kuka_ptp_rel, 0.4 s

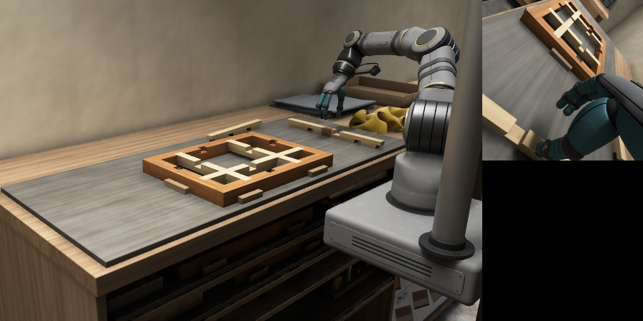R joints -111 -58 -120 62 -12 92 -105, 455 -220 81, 0 0 -100, 9 100 0, 46, tips 13 10 105, 18 68 105, 4 68 105. Torso joints 481. Base. Camera -354 953 415, 67 -67 -32, -70 -71 2

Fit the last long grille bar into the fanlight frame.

PTP_REL {A1 -1.25, A2 -2.11, A3 -0.45, A4 -2.70, A5 -1.61, A6 1.77, A7 -2.59}
GRIP(46.4)
